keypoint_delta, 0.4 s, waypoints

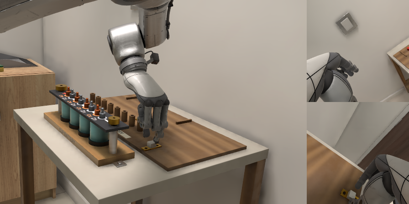R 16 300 756, 2 100 -3, 55 -4 -83, 12, tips 15 31 134, 16 71 135, 7 47 80, -11 44 71. L -365 38 1231, 0 100 0, -81 0 -59, 104, tips 9 10 133, 25 -112 135, 6 -113 135, -11 -113 131. Base. Camera 343, 2 28 96, 100 -7 0

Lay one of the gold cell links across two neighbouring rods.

R500516500498501505503501497t500500500i501500500m500500500r500500499 L500500500 B500501500
